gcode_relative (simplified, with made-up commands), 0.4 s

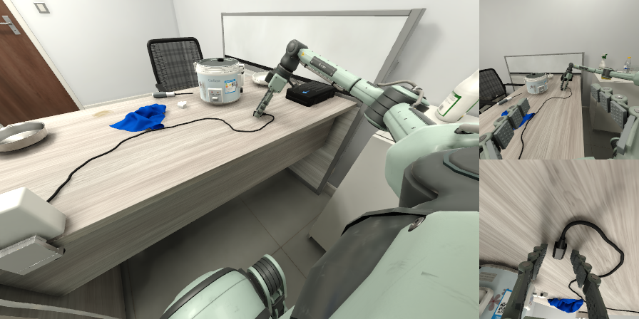R 631 -495 25, 32 30 -90, -69 73 0, 50. L 516 124 316, 22 -97 -7, -96 -23 16, 116. Camera 137 -48 332, 61 -42 -67, -57 -82 0

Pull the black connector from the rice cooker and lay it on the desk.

T1 G91 G1 X0.1 Y-0.1 Z-0.3 A0.0 B0.0 C0.0 S2.1
